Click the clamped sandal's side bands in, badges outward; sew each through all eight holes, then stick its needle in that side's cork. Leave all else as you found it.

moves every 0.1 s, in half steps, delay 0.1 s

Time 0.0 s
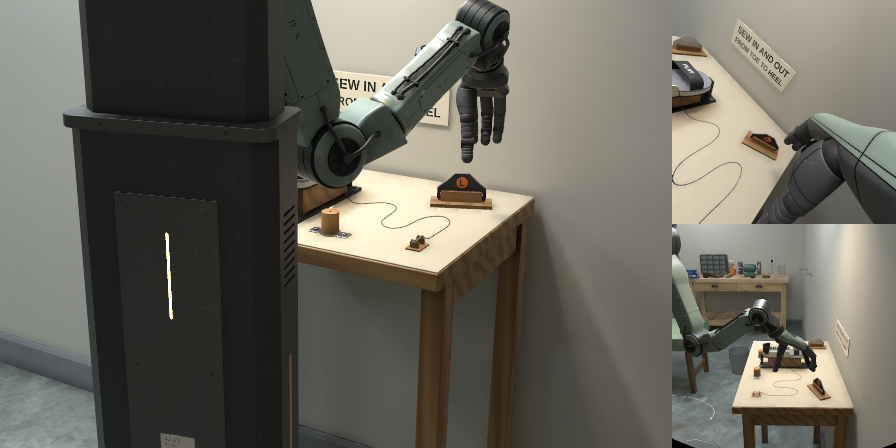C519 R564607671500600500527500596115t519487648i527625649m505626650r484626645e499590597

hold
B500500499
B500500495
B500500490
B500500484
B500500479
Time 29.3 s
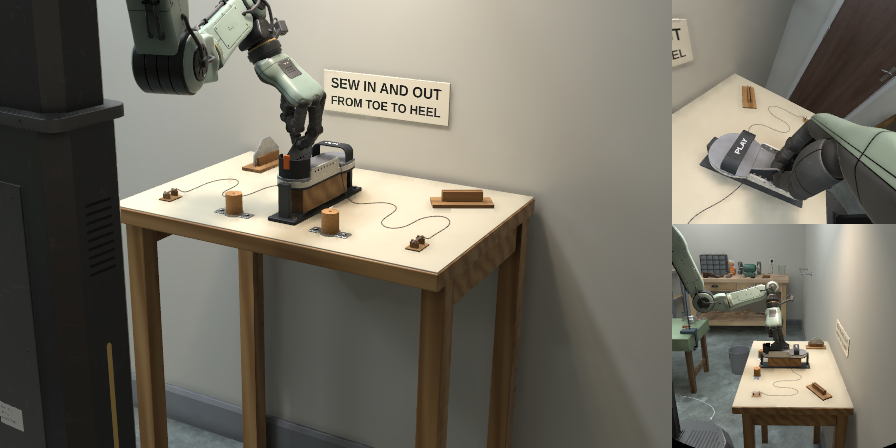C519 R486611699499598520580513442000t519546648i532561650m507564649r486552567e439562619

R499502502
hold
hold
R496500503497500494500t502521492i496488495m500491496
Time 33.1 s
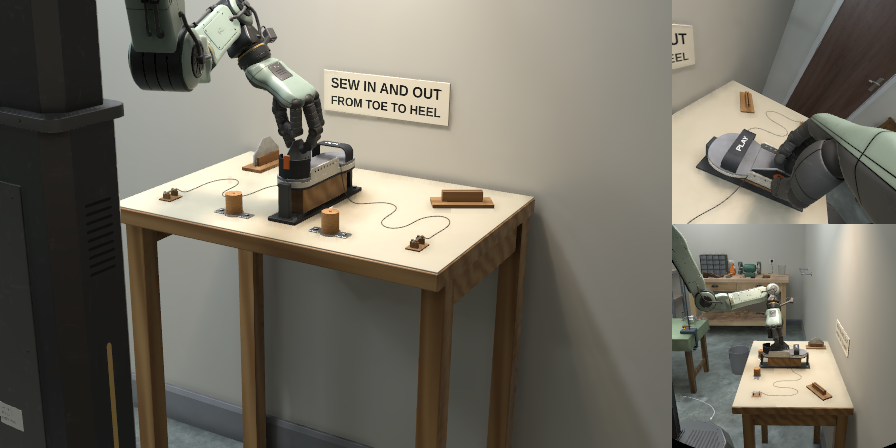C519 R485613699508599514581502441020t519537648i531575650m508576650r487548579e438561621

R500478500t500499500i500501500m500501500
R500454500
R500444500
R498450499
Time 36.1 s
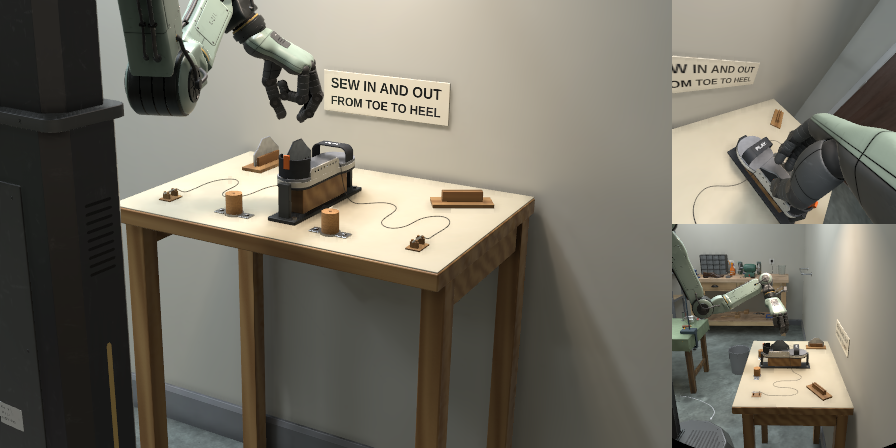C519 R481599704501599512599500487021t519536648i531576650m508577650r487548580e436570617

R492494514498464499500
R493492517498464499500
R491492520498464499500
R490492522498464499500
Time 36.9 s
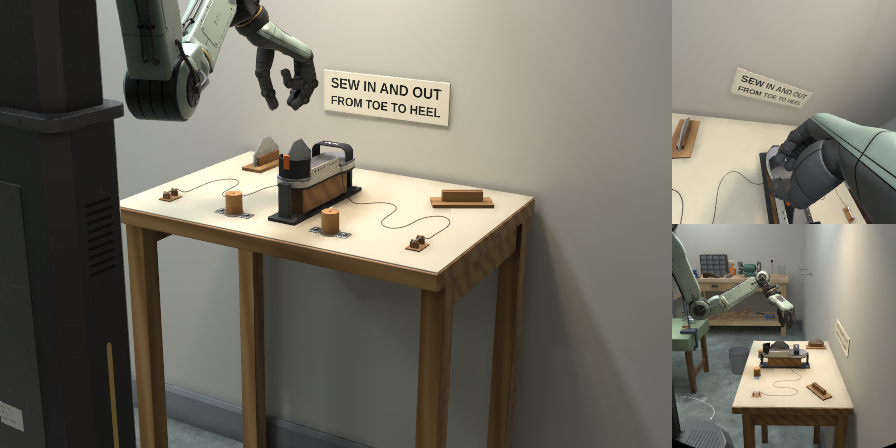C519 R477596712498600508592499539021t519536648i531576650m508577650r487548580e437571613

R489488528501464498500
R489488528499464497500
R490488531499464497500
R490488531498464499500
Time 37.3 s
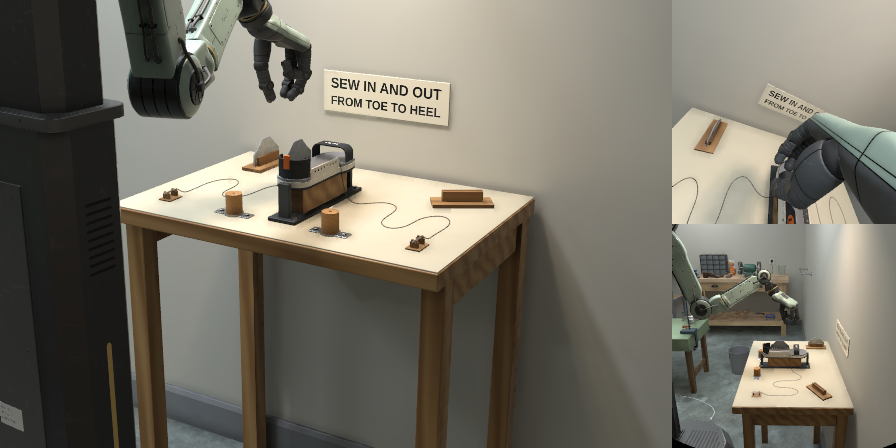C519 R475593719498600506575498566021t519536648i531576650m508577650r487548580e438570615

R488486530498464499500
R489486533501464498500
R490488531501464498500
R490486531499464497500
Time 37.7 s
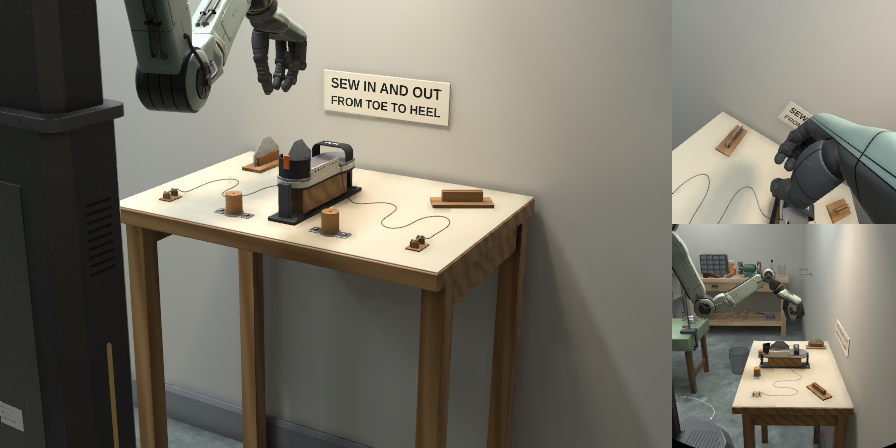C519 R472590726498600504554498584021t519536648i531576650m508577650r487548580e440569620

R489486533499464497500
R489486533499462497500
R489486533501462498500
R491486534501464498500
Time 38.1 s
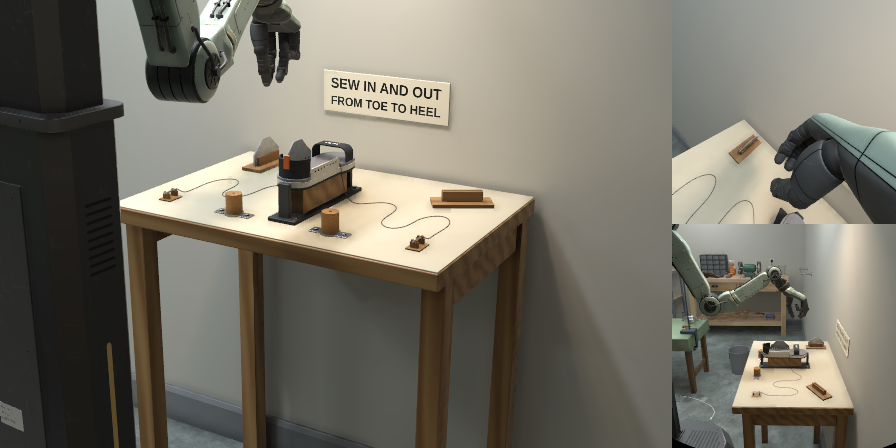C519 R469587733500600502527498596021t519536648i531576650m508577650r487548580e443566626

R491486534501464498500
R491486534501464498500
R491486534501464498500
R492486535499464497500
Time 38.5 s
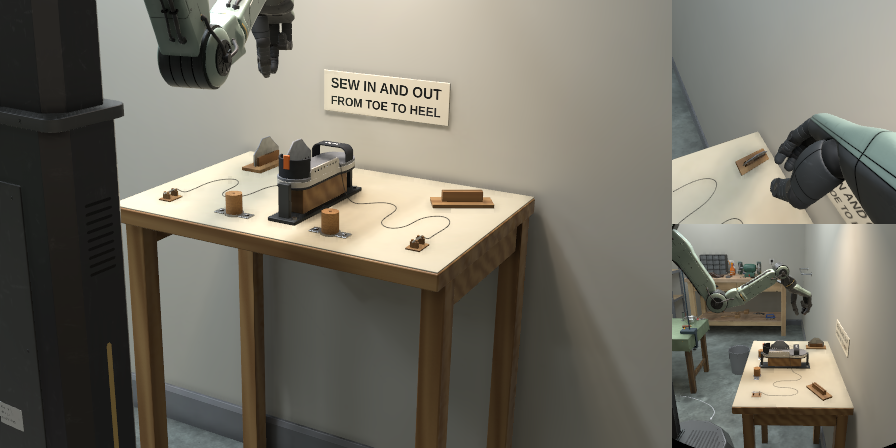C519 R467584741501600503499497600021t519536648i531576650m508577650r487548580e447562633

R494486536501464498500
R494486536501464498500
R492486535501464498500
R494486536501464498500
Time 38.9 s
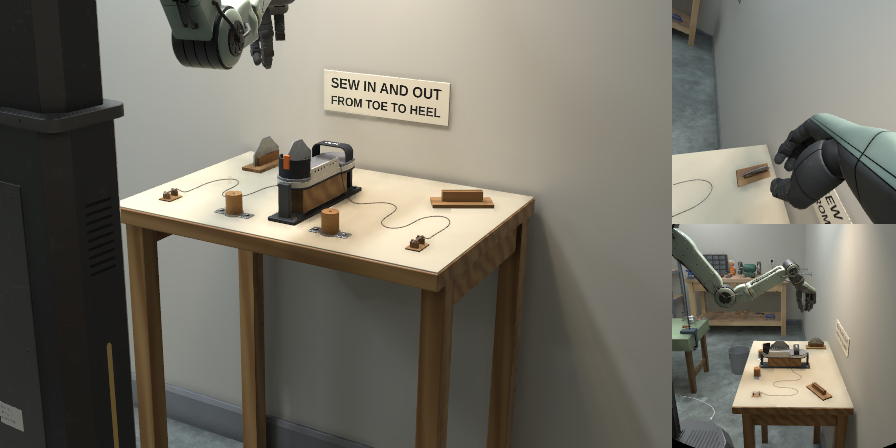C519 R466581748502600503475498597021t519536648i531576650m508577650r487548580e451556643

R496486537503464499500
R496486537503464499500
R497486535504464497500
R497486535504464497500
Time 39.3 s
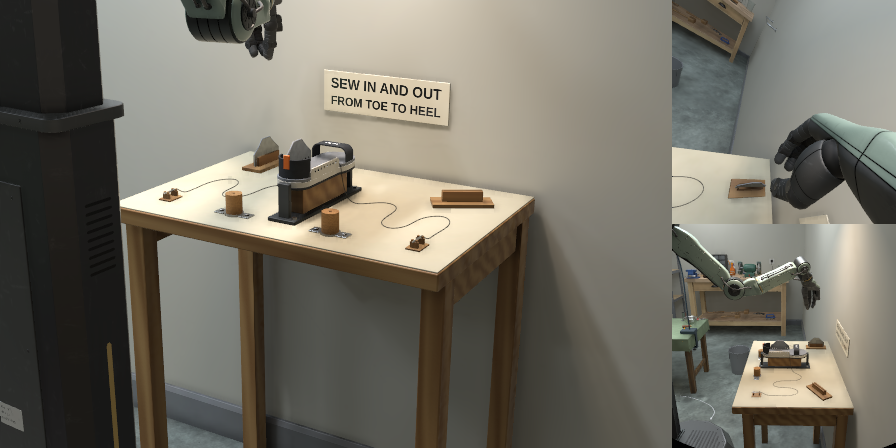C519 R464578757502600505445497584021t519536648i531576650m508577650r487548580e455547653

R497486535503464499500
R497486535503464499500
R499488536503464499500
R498488533501468498500
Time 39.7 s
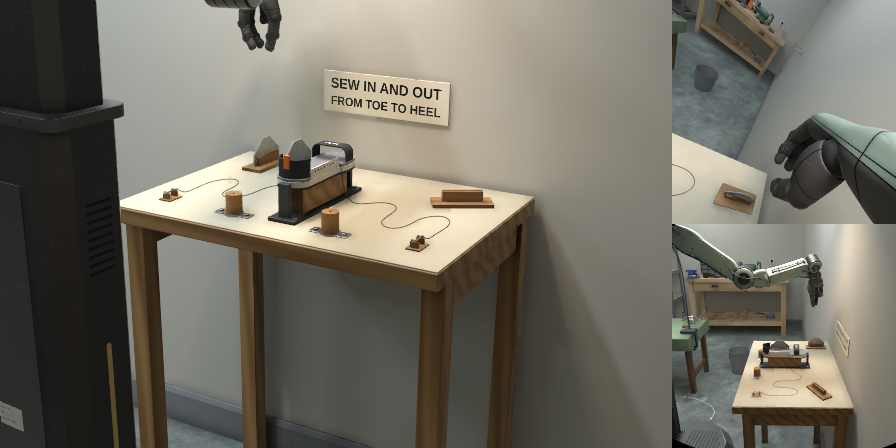C519 R463575765502600507424497565021t519536648i531576650m508577650r487548580e460534664

R498488529502474496500
R496490523503478499500
R498494512502486501500
hold
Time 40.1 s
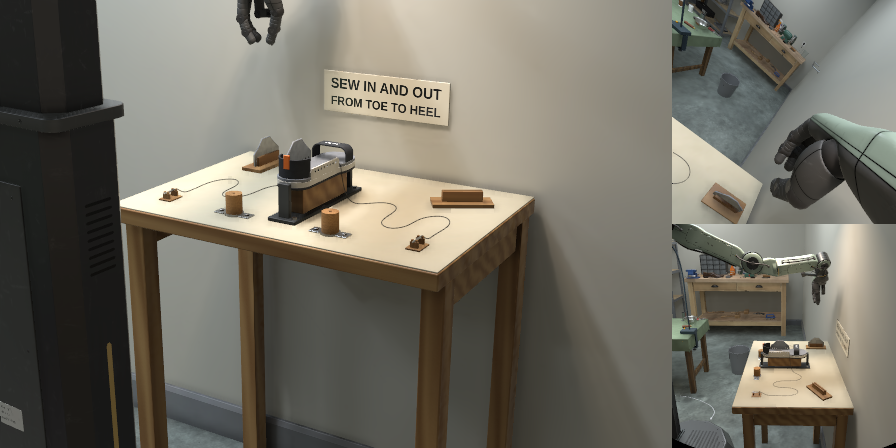C519 R463573771501600509413497549021t519536648i531576650m508577650r487548580e462517674

hold
R500500500
hold
R500506500
R500514500e500514500
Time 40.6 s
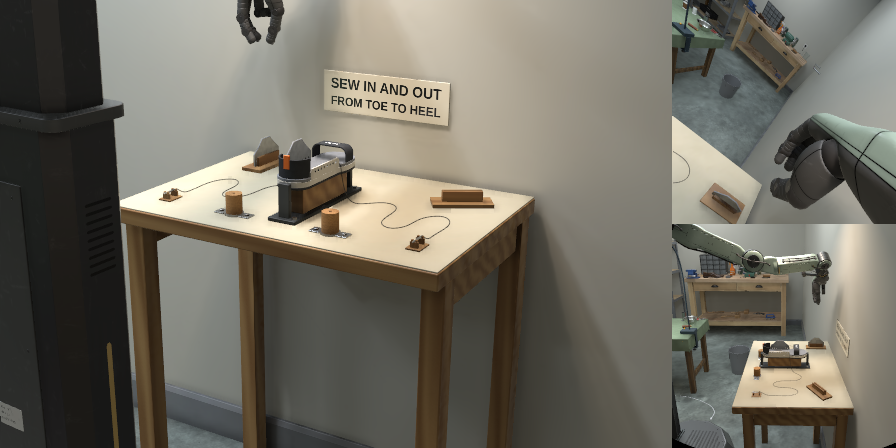C519 R463573771501600509413497548021t519536648i531576650m508577650r487548580e463515675

R500526500e500528500
R500536500e500538500
R500544500e500540500
R500548500e500540500
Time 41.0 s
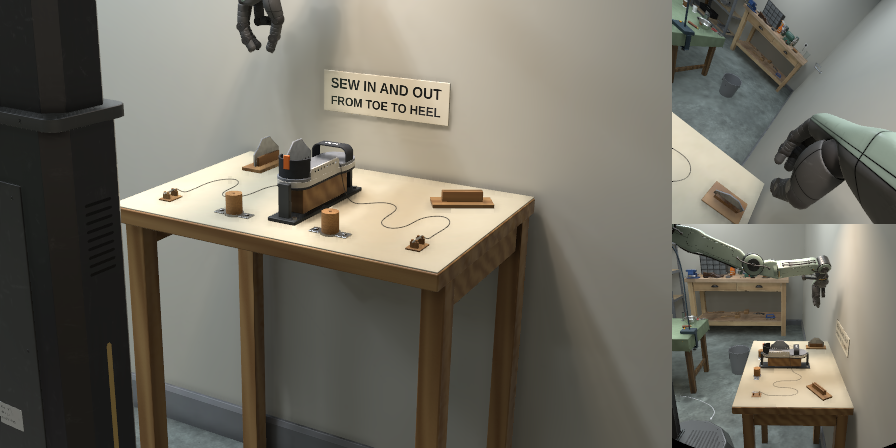C519 R463579771501600509413497548021t519536648i531576650m508577650r487548580e463520675

R500546500e500538500
R500542500e500538500
R500536500e500540500
R500536500e500542500
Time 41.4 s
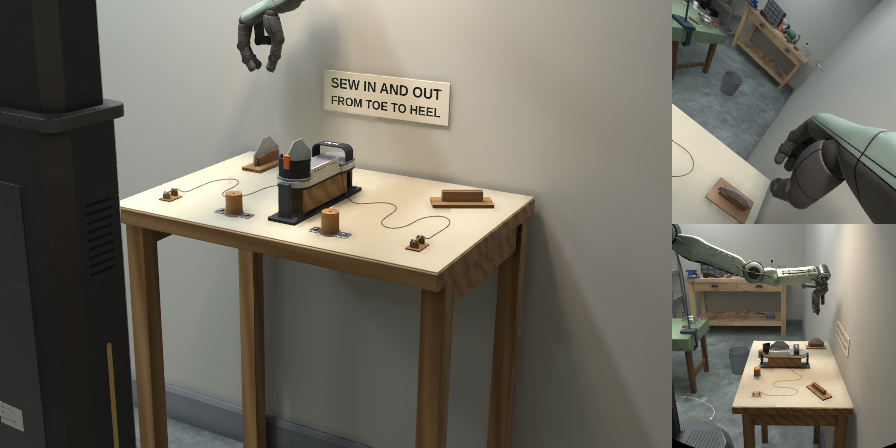C519 R463589771501600509413497548021t519536648i531576650m508577650r487548580e463529675

R500540500e500542500
R500542500e500542500
R500542500e500542500
R500542500e500542500
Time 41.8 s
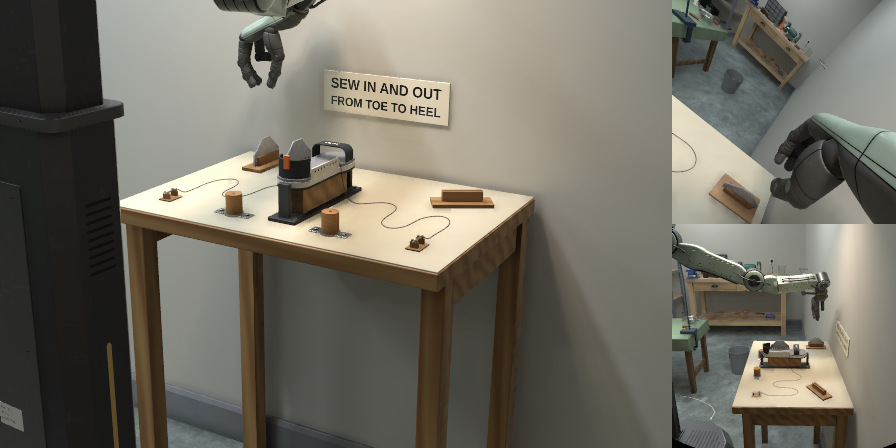C519 R463598771501600509413497548021t519536648i531576650m508577650r487548580e463538675

R500540500e500542500
R500542500e500542500
R500540500e500542500
R500542500e500542500
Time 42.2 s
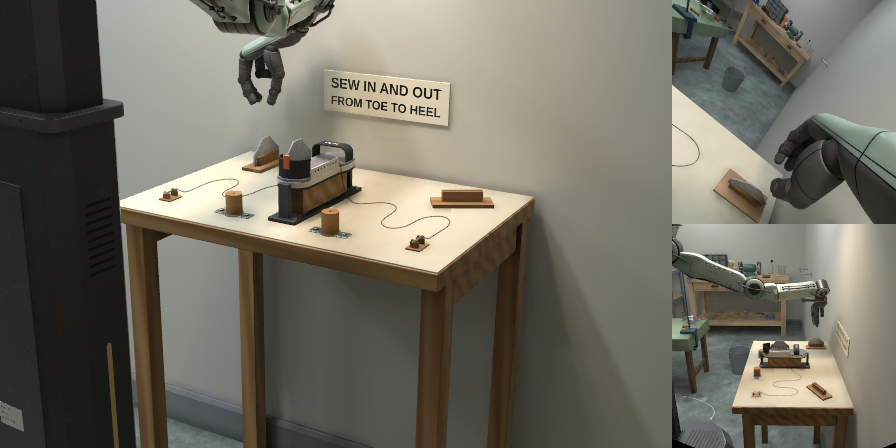C519 R463606771501600509413497548021t519536648i531576650m508577650r487548580e463547675

R500542500e500542500
R500540500e500542500
R500536500e500544500
R501532498e498544499
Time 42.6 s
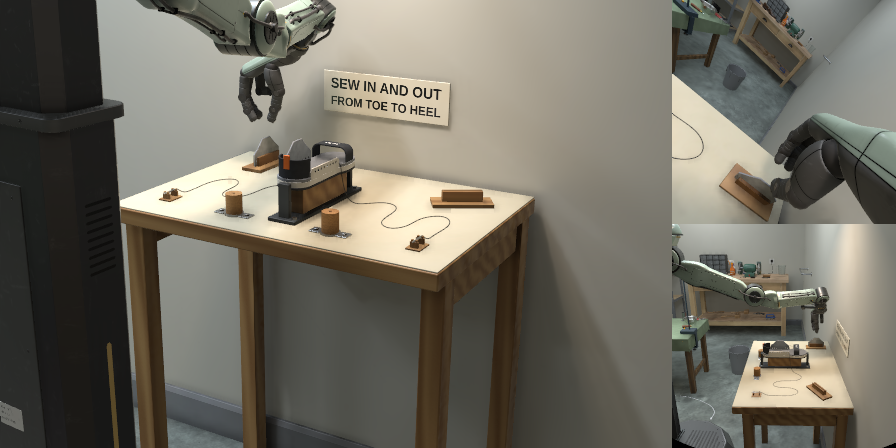C519 R463617771501600509413497548021t519536648i531576650m508577650r487548580e463557675

R501524498e498534499
R500512500e500516500
hold
hold
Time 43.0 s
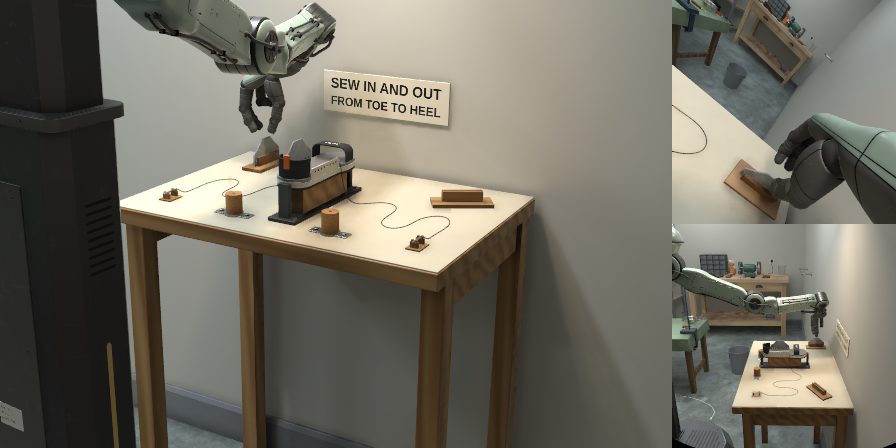C519 R463622771501600509413497548021t519536648i531576650m508577650r487548580e463564675

hold
hold
hold
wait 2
R502510501501500498500
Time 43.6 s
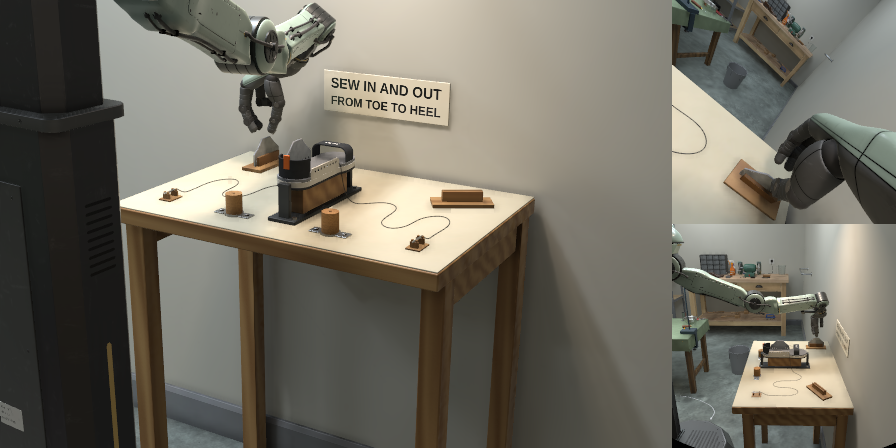C519 R463622771501600509413497548021t519536648i531576650m508577650r487548580e463564675

R504522502499500497500
R502530501
R502530501
R500530500
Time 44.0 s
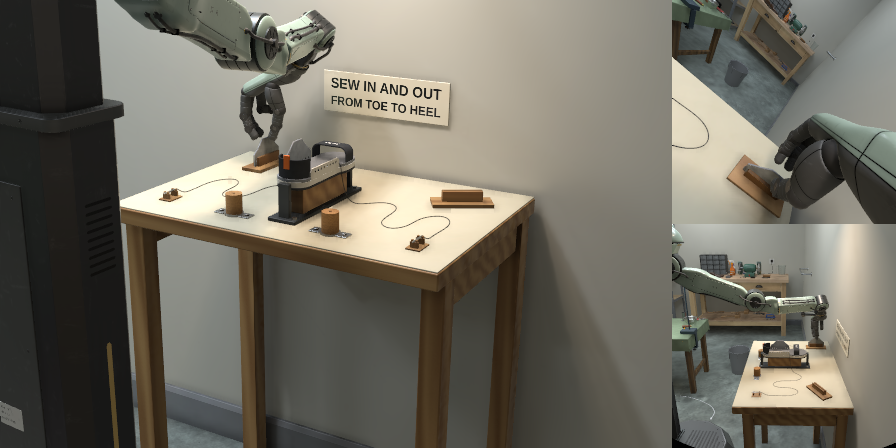C519 R463627772502600508413498548021t519536648i531576650m508577650r487548580e463562676

R500528500
R500518500
hold
hold
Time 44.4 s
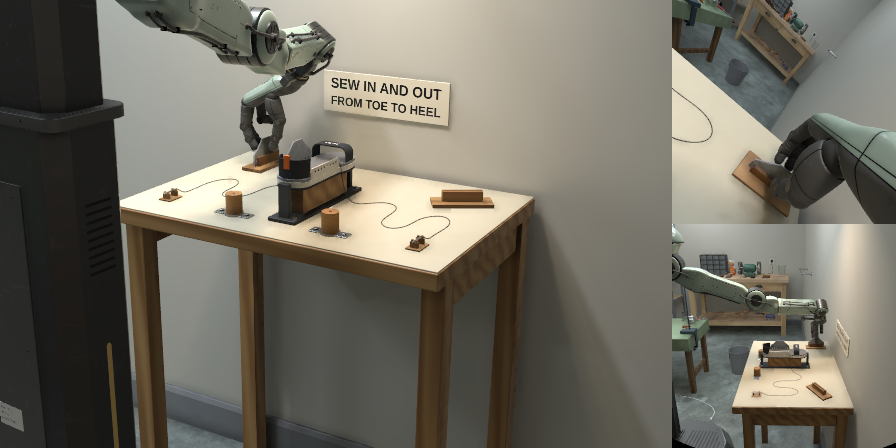C519 R463632772502600509413498548021t519536648i531576650m508577650r487548580e463560676

Rt500501500i500497500m500498500
Rt500504500i500494500m500495500
Ri500494500
Rt500504500i500494500m500495500
Rt500504500i500494500m500495500
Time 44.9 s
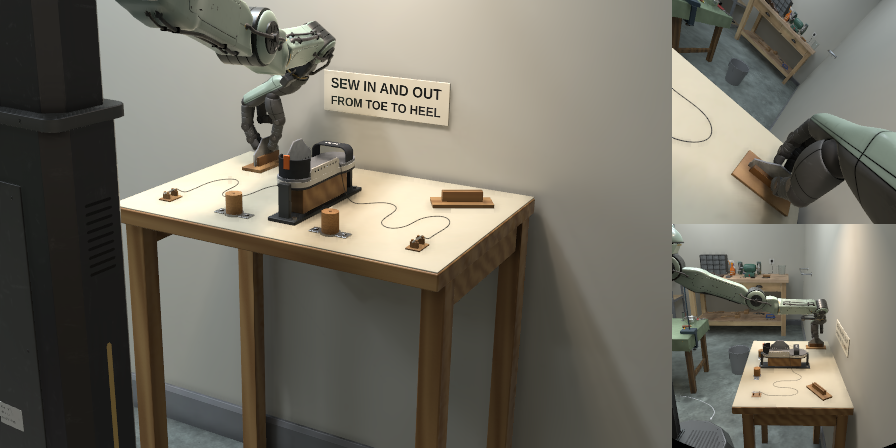C519 R463632772502600509413498548014t519539648i531571650m508573650r487548580e463560676

Rt500504500i500494499m500495500
Rt500504500i500493499m500495500
Rt500504500m500495500
Rt500502500i500499500m500495500
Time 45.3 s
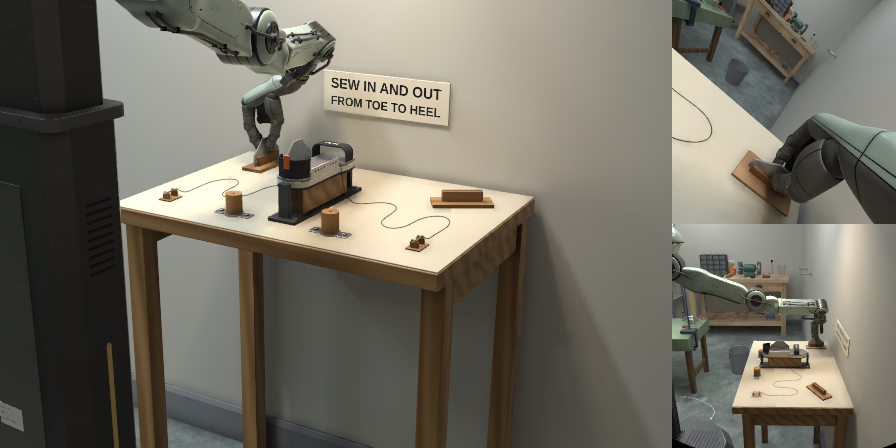C519 R463632772502600509413498548003t519543649i531564650m508567650r487548580e463560676

Rt501508497i499497498m500497498r500500499
Rt502516494i498493497m499495496r500500496
Rt503523490i497490495m499492494
Rt502521492r500500496
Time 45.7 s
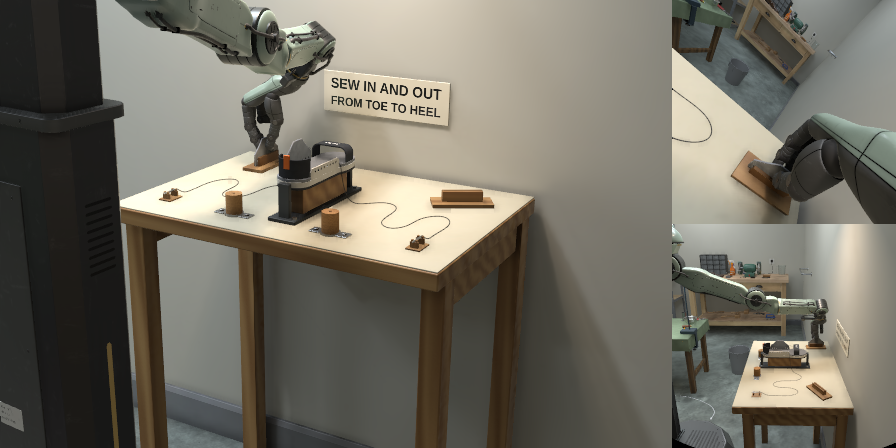C519 R463632772503600509413498549000t520546648i531563649m508564649r487548578e463560676

Ri497489495m499491495r500500497
Rm499491496r500500497
Rr500500497
Rr500501497
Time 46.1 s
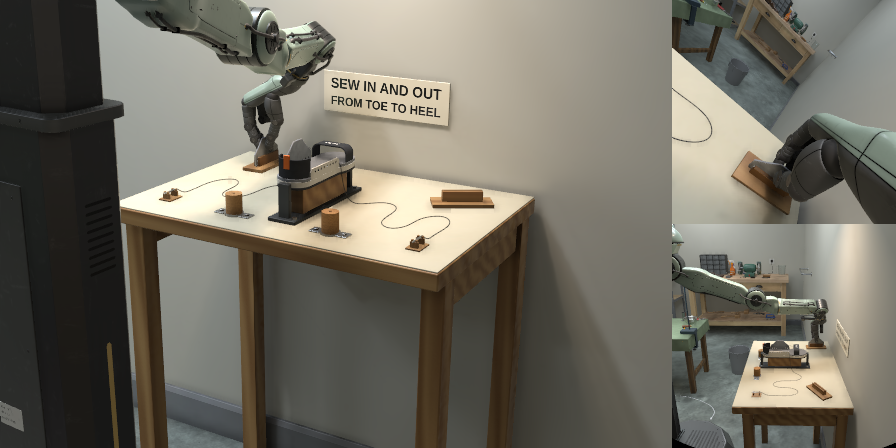C519 R463632772502600509413498549000t519547647i530563649m508564648r487548574e463560676

hold
R500494500r500501497e497498496
R500486500e499490497
R500476500e500478500
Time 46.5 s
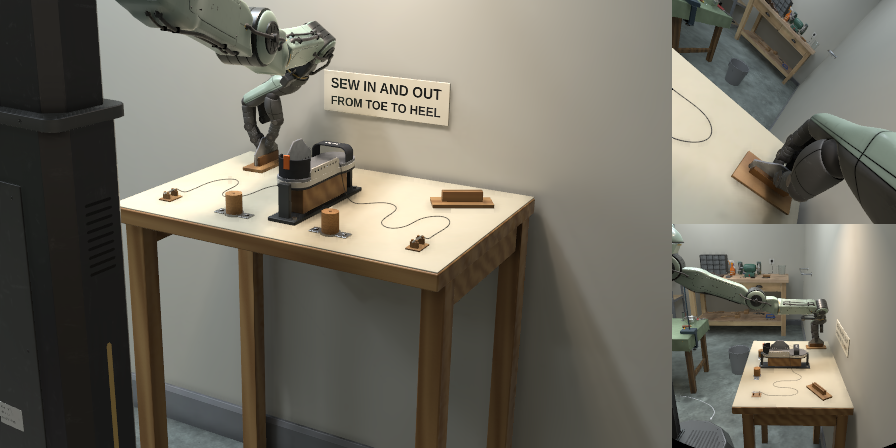C519 R463631772503600509413498549000t519547647i530563649m507564649r487549570e463560676

R498466499r500502498e499472497
R498458499e499468497
R499454497e499466497
R501454498e499464497
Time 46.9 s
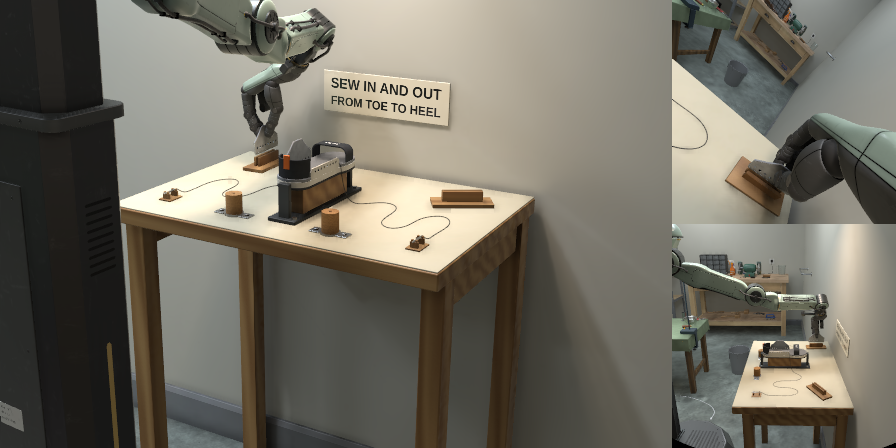C519 R463625772503600509413498549000t519547647i530563649m507564649r487551568e463554676

R500458500e500462500
R500466500e500462500
R500468500e500462500
R500464500e500464500
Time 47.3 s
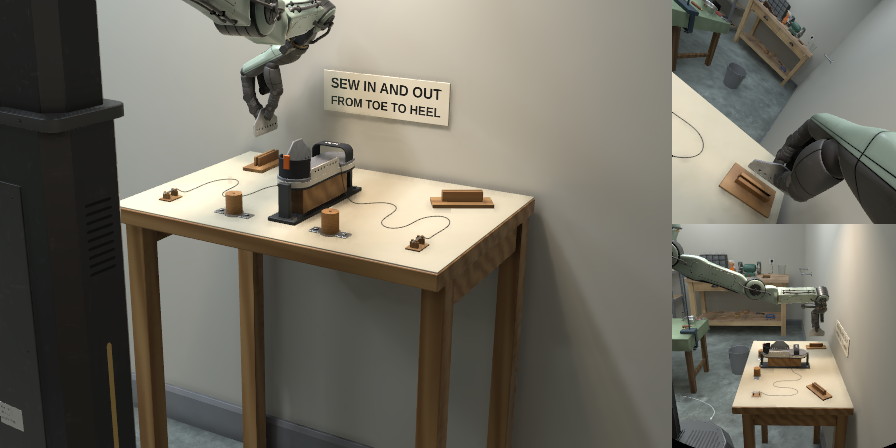C519 R463615772502600509413498549000t519547647i530563649m507564649r487552567e463546676

R500464500e500464500
R501466498e500464500
R500462500e501464498
R500464500e500464500
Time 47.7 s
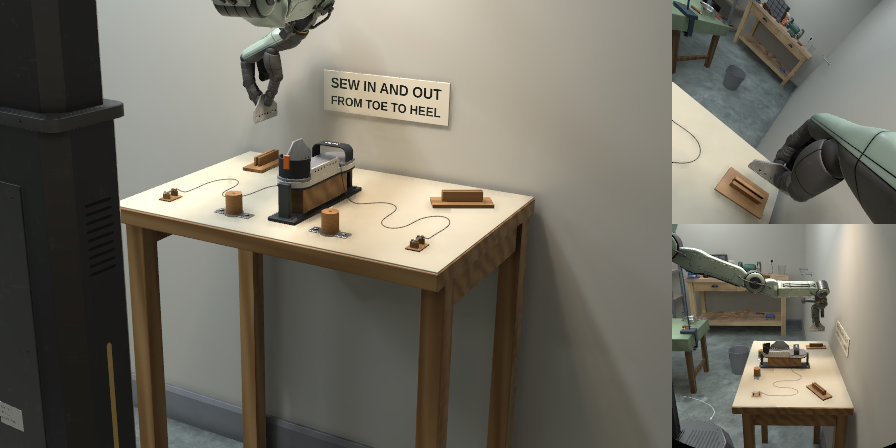C519 R463607772503600509413498548000t519547647i530563649m507564649r487552567e463538676

R500466500e500464500
R500466500e500466500
R500466500e500466500
R500466500e500466500
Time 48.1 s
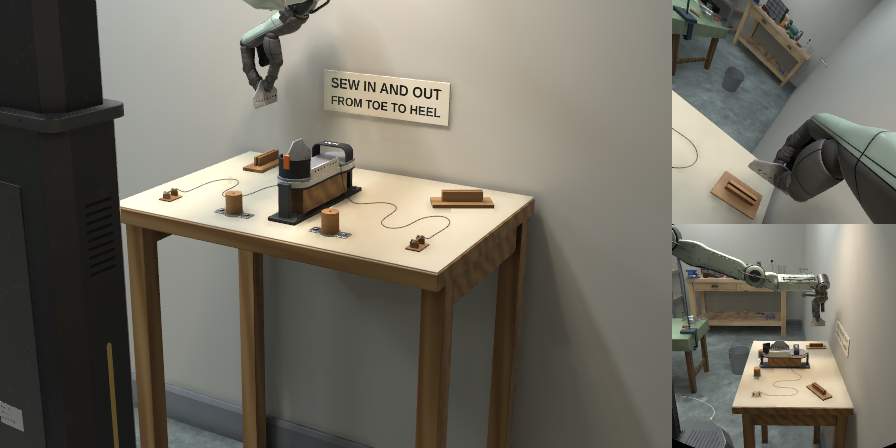C519 R463599772502600509413498549000t519547647i530563649m507564649r487552567e463531676

R500466500e499468497
R500466500e499468497
R501468498e500466500
R500468500e500464500
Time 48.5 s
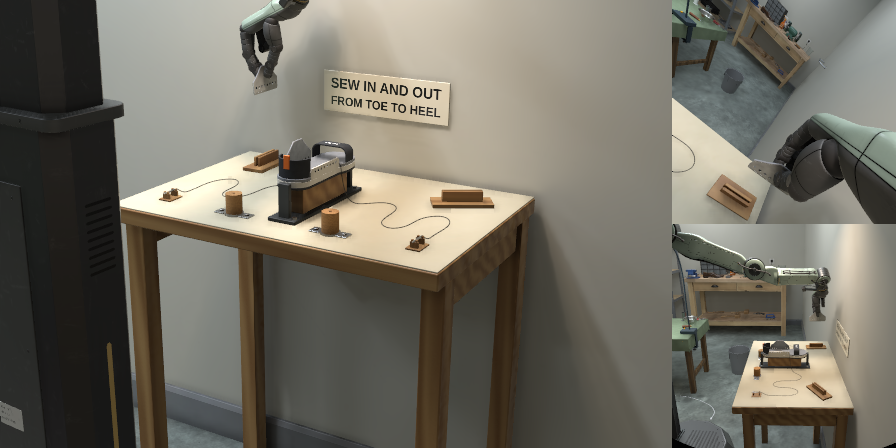C519 R463591772503600509413498549000t519547647i530563649m507564649r487552567e463523676

R500468500e500466500
R498466499e498468499
R500464500e499464497
R500464500e500462500
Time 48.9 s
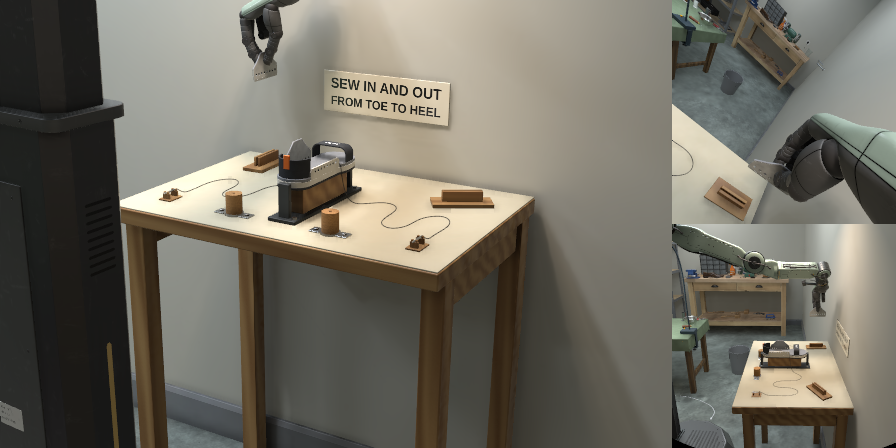C519 R463584772502600509413498549000t519547647i530563649m507564649r487552567e463516676

R500464500e500464500
R500466500e500466500
R500470500e500466500
R500478500e500462500
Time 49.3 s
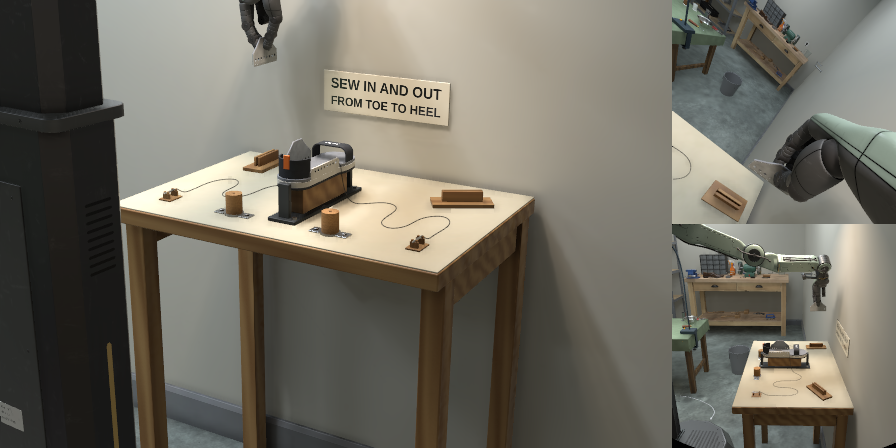C519 R463576772503600509413498549000t519547647i530563649m507564649r487552567e463508676

R500486500e502470501
Re501486498
hold
hold
